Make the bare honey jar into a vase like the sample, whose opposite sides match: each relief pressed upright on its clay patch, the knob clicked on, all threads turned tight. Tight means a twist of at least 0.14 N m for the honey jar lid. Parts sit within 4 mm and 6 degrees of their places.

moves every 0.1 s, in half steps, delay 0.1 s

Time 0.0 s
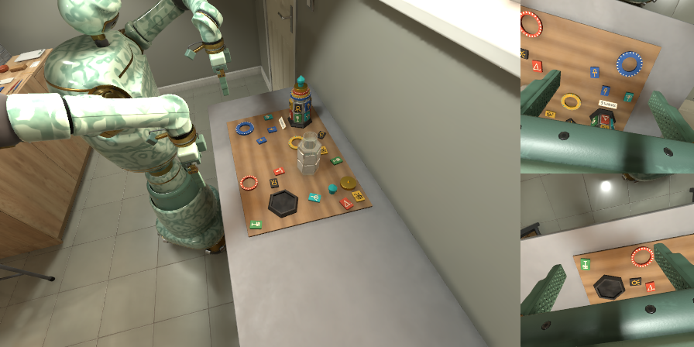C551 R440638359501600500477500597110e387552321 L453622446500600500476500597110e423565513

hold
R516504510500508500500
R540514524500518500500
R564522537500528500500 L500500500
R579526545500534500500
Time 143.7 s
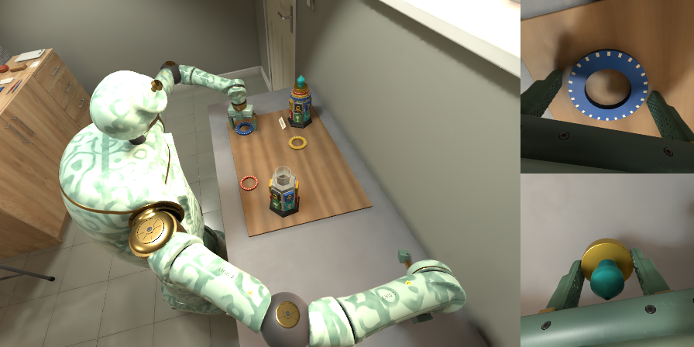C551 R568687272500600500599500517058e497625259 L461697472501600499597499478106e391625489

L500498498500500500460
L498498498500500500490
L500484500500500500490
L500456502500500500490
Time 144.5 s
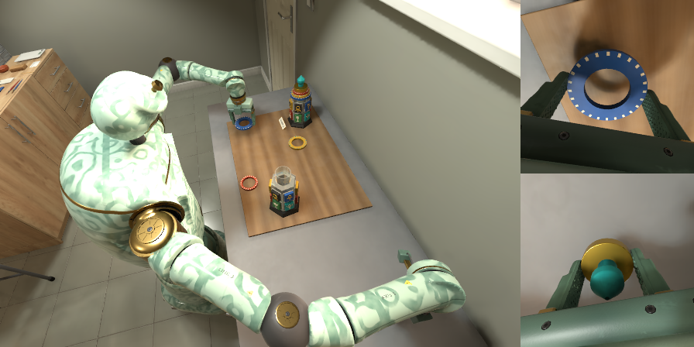C551 R568687272500600500599500517058e497625258 L462687470502600499597497478091e392621489

L537430398500500494500
L539434392
L541438390498500496500
L541440390496500496500
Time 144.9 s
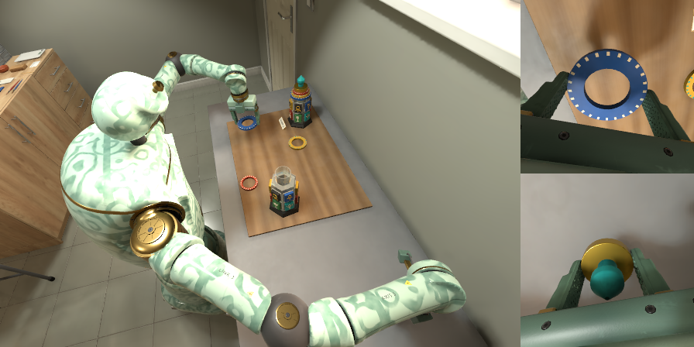C551 R568687272500600500599500517058e497625258 L469672452507600499597493478091e404615487

L541444388498500494500
L541446386498500494500e587464449
L541448386e587462439
L541450386498500496500e583466433
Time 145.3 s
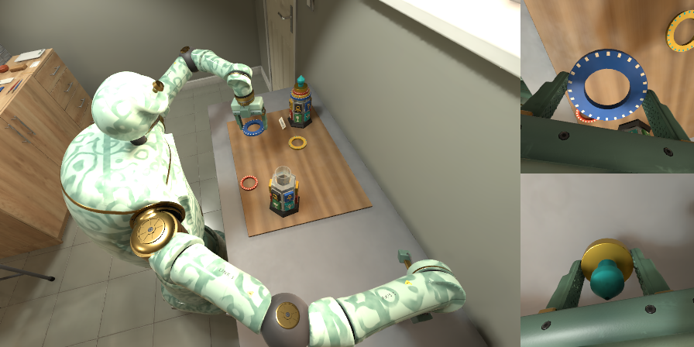C551 R568687272500600500599500517058e497625258 L477660428509600498597490478091e422608478

L543452384498500494500
L545454383498500494500
L543458382498500494500
L543460382498500494500
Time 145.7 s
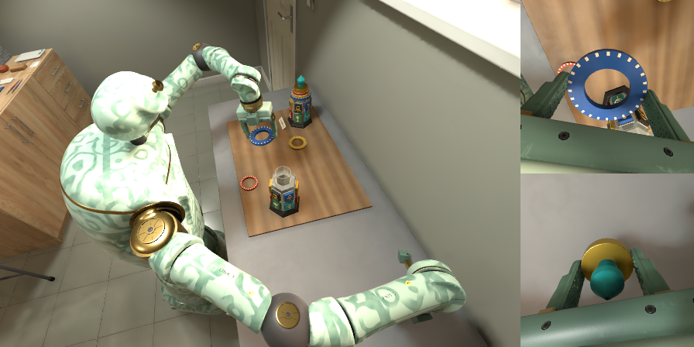C551 R568687272500600500599500517058e497625258 L487648400512599497597488478091e440601462

L545464379498500492500
L547472379498500492500
L541488394498500492500
L529508424498500490500
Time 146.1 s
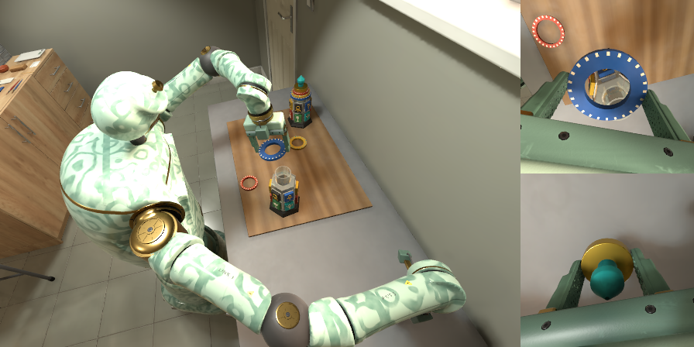C551 R568687272500600500599500517058e497625258 L496641375516599497596484478091e452596440

L517516456
L510510484
hold
hold
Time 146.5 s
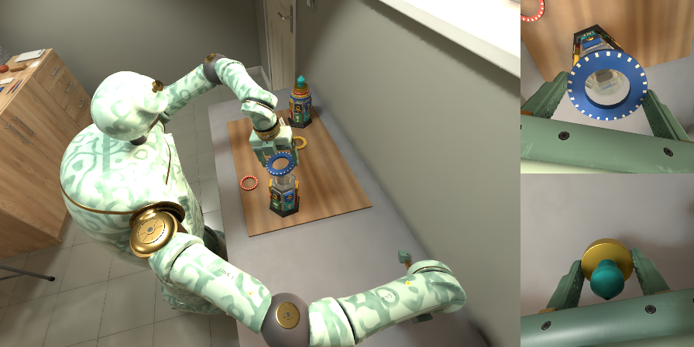C551 R568687272500600500599500517058e497625258 L500643363520598496596480479091e456597430

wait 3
L498500502
hold
L498500502
hold
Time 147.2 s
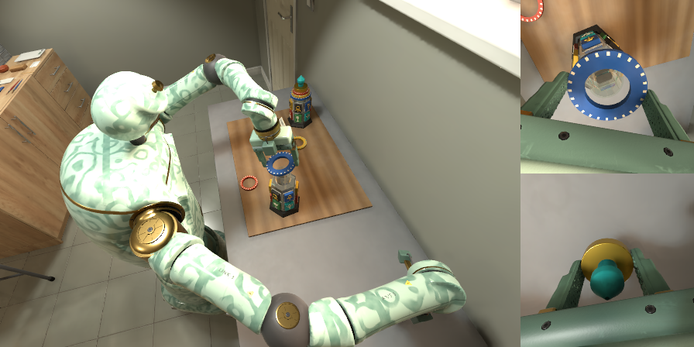C551 R568687272500600500599500517058e497625258 L501643364520598496596480479091e456597430

hold
L496512492498500488500
L494524484496500478500
L494526488496500480500
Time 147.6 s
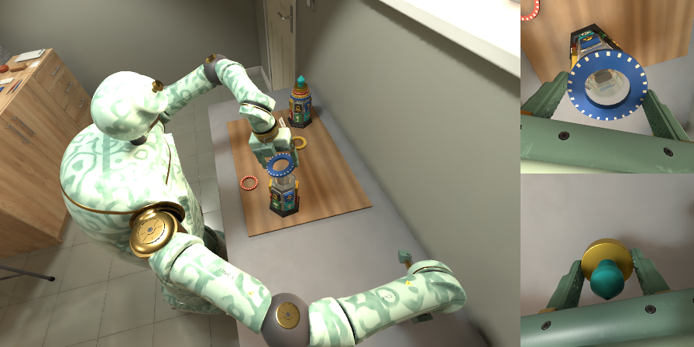C551 R568687272500600500599500517058e497625258 L500644363522597495595477479091e456598431

L498520496496500488500
L506512498498502494500
L510504498500502500500
L510502498504500514500
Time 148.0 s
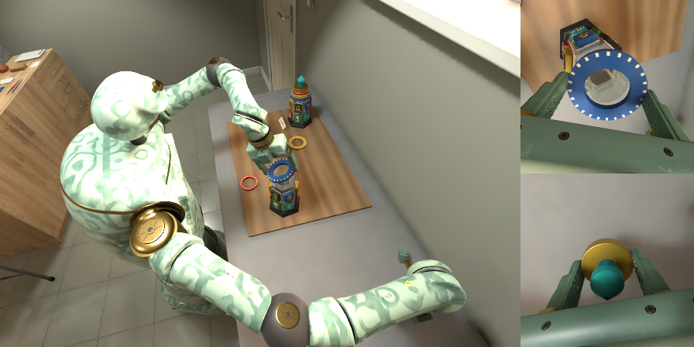C551 R568687272500600500599500517058e497625258 L501649362533594493592467479091e456602434

L508504498508500528500
L504504498508500536500
L502506498508500534500
L500510500506500526500
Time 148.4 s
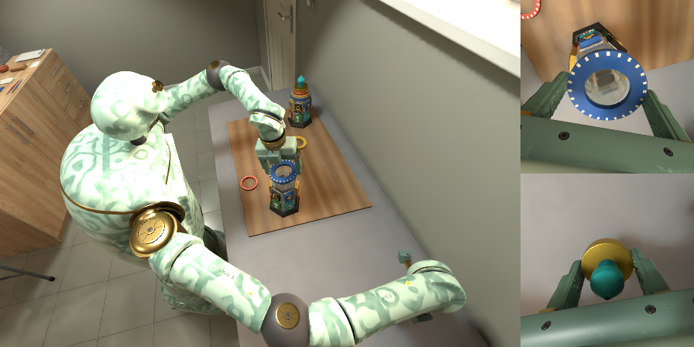C551 R568687272500600500599500517058e497625258 L502650361512599497597488478091e458601426

L498516500504500516500
L498528500
L498538500500500502500
L498538500
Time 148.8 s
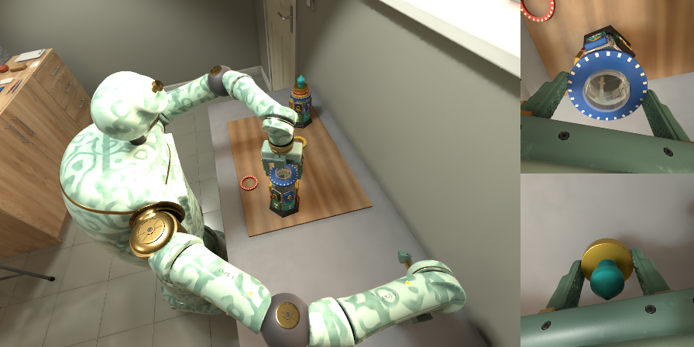C551 R568687272500600500599500517058e497625258 L502655361501600500597499477091e459602420

L498530500
L498516500
L498506500
L498502500
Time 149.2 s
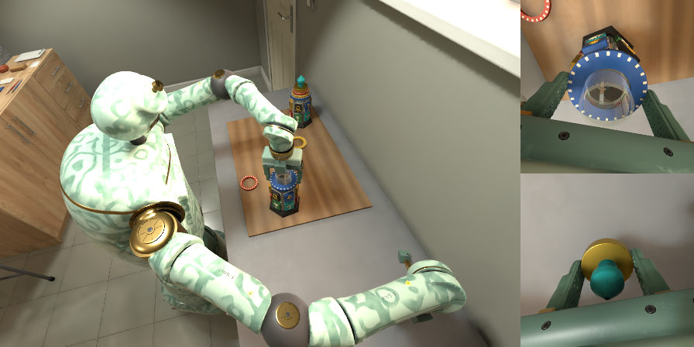C551 R568687272500600500599500517058e497625258 L502660361501600500597499478091e460606421

hold
L498502500500500498515
hold
hold
hold
